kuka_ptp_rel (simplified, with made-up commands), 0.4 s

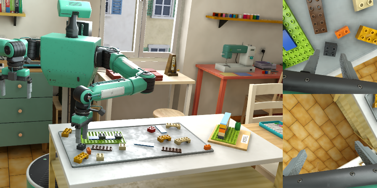R joints 102 25 -91 86 -80 94 -119, 633 -87 1000, 0 1 -100, 0 100 1, 110. L joints 84 38 -87 84 85 -88 -61, 674 235 839, 0 0 -100, 96 -28 0, 46. Torso joints 539. Base. Camera 2073 569 1514, -95 -6 -29, -9 99 9

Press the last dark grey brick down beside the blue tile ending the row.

R: PTP_REL {A1 0.00, A2 0.03, A3 0.00, A4 0.06, A5 -0.01, A6 -0.01, A7 0.04}
L: PTP_REL {A1 -2.33, A2 -0.28, A3 -0.38, A4 -0.88, A5 -1.56, A6 2.17, A7 -0.01}
